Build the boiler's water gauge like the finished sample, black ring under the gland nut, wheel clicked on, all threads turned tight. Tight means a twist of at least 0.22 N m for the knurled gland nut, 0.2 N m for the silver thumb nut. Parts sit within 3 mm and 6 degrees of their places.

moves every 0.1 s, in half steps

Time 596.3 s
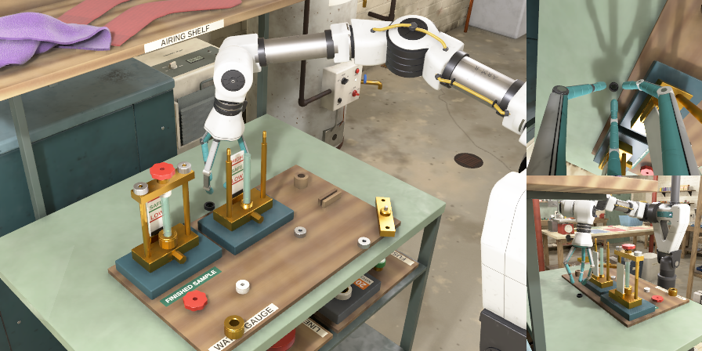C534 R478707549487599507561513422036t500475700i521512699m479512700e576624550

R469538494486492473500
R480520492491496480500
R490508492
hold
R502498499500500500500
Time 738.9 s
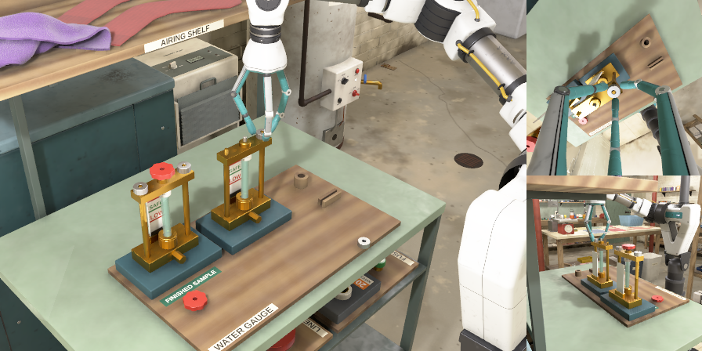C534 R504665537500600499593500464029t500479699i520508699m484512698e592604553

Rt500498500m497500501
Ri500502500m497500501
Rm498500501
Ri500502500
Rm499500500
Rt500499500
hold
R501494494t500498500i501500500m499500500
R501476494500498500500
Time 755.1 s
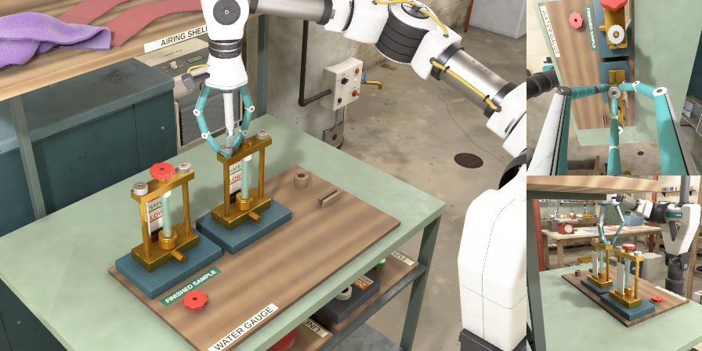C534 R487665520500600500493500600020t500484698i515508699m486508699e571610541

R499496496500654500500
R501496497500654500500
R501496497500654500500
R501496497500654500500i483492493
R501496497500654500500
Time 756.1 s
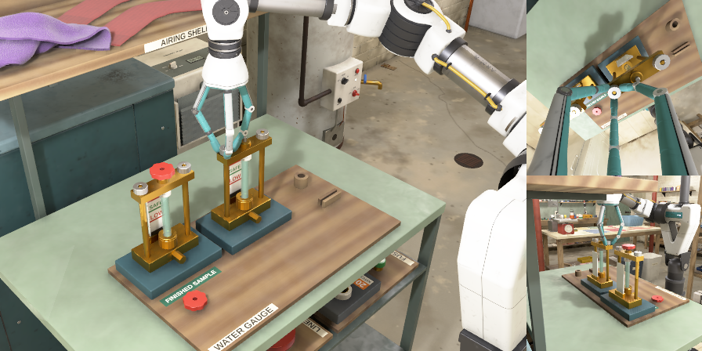C534 R486665520500600500590500457020t500484698i514509699m486508699e572606540

R502496496500654500500
R502496496500654500500
R501496497500654500500
R501496497500654500500
R502496496500652500500
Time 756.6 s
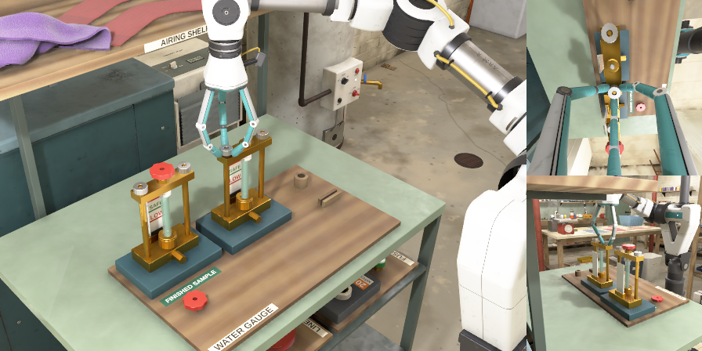C534 R486665520500600500508500400020t500484698i514509699m486508699e574603539

R502496496500652500500
R502496496500654500500
R502496496500654500500
R499496496500630500500t500505498i492496497m508495497
R499496496500584500500t500499500i500499500m501500500
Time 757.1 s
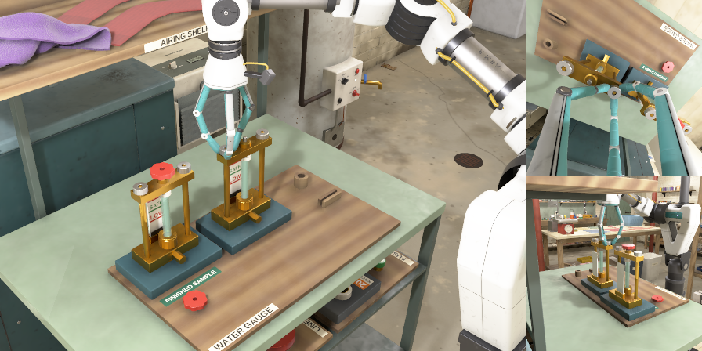C534 R486665520500600500421500438021t500483698i514509699m485508699e574600538

R501496497500542500500i501500500m499500500
Rt500499500i501501500m499501500
R501496497t500499500i501502500m498501500
Rt500498500i502502500m498501500
Rt500498500
Rt500498500i502501500m498501500
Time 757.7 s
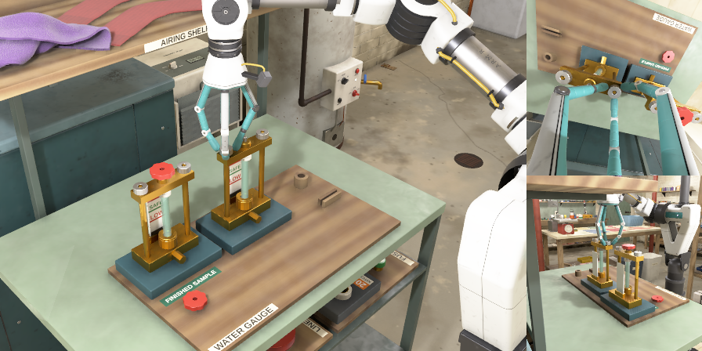C534 R486665520500600500415500448030t500479699i519511699m482511700e574599537

Rm498501500
Rt500498501i501500500
R501498497500476500500i501500500
R501498497500432500500
R501498497500388500500e496512505
R501498497502362499500
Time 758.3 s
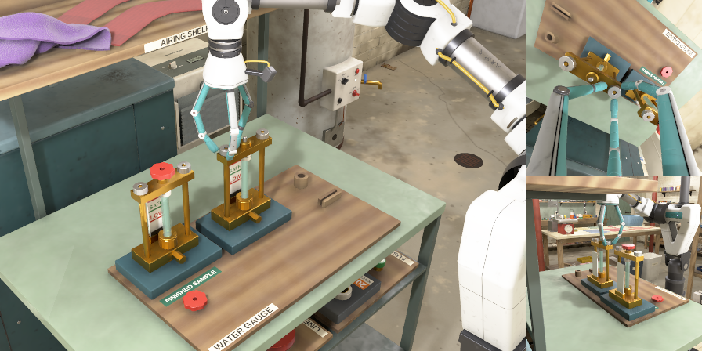C534 R486665520500600500440500420032t500477700i520511699m481511700e574600538

R501498494502352499500
R501498494502348499500
R501500497500348500500
R501498497500346500500
R501498497500346500500
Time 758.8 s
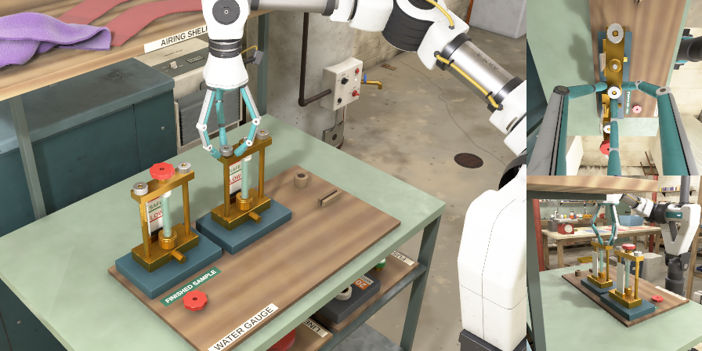C534 R487665520500600500537500407032t500477700i520511699m481511700e573603539

R501498497502346499500
R499498496500348500500
R499500496500348500500
R501500494500348500500
R501498497501346502500
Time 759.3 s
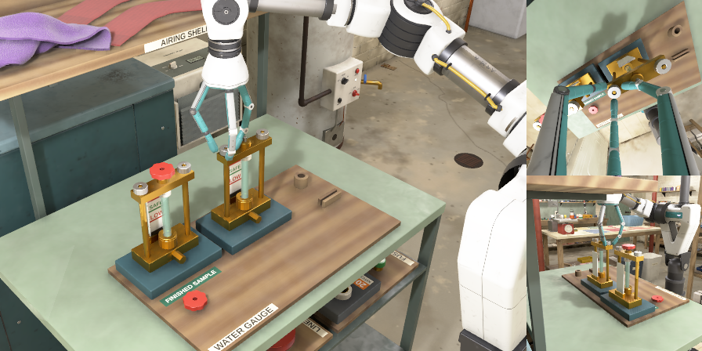C534 R486665520500600500599500485032t500477700i520511699m481511700e572607540

R501498497501346502500
R501498497502346499500
R501498497502348499500e494508499
R499496496502348499500
R499498496500348500500
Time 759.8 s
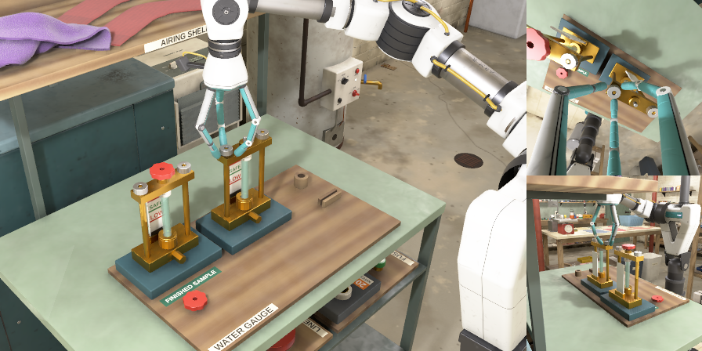C534 R486665520500600500563500578032t500477700i520511699m481511700e572609540

R501498497500346500500
R501500497500346500500
R501498497500346500500
R502498496500346500500
R501496494500346500500
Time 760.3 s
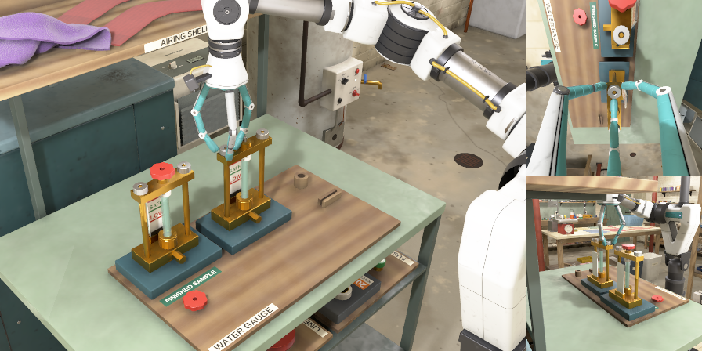C534 R487665520500600500465500593032t500477700i520511699m481511700e571611541

R501498497500348500500t500505500i496498500m505497500
R499498496502348499500
R499498496502372499500t500505500i496498500m505497500
R499498496502416499500t500501500i500499500m501499500
R501498497500458500500t500505498i494496498m508496497
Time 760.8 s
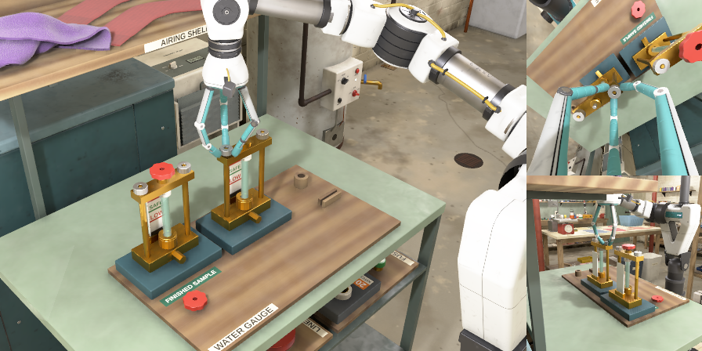C534 R487665520500600500406500535024t500482700i516509699m484508700e570613541

Rt500510497i488493496m514493495
Rt500508498i490494497m512495496
Rt500508497i489493496m513494495
hold
R499498496500508500500
R499498496500546500500m512495496
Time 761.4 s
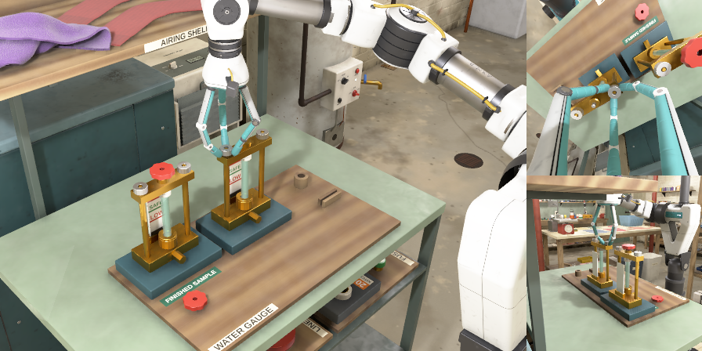C534 R487665520500600500405500532021t500484699i515509699m485507699e571613541

R499498496500592500500
R499496496500626500500
R499496496500644500500e502486496
R499496496500650500500i488496496m511493496
R499496496500652500500t500509498i487495496m512492496
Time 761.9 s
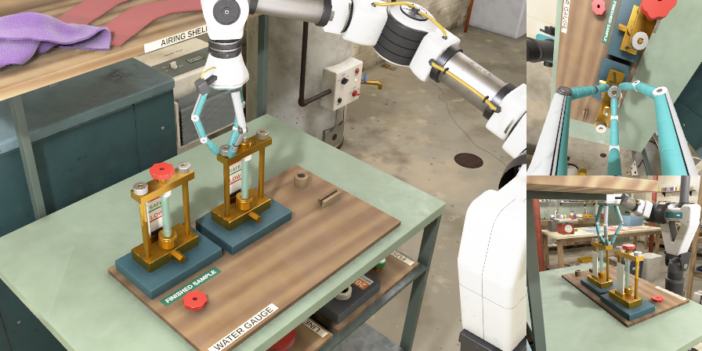C534 R487665520500600500454500589021t500484699i515508699m486508699e571611541

R501498497500654500500t500508498i488496496m511493496
R501496497500654500500
R501498497500654500500
R501498497500654500500
R501498497500654500500
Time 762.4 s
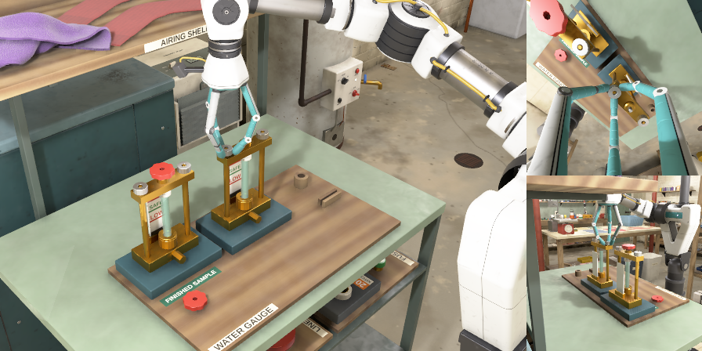C534 R486665520500600500554500584021t500484699i515508699m486508699e572609541

R501496497500654500500
R501496497500652500500
R501496497502652499500
R501496497500652500500
R502496496500654500500e501484494
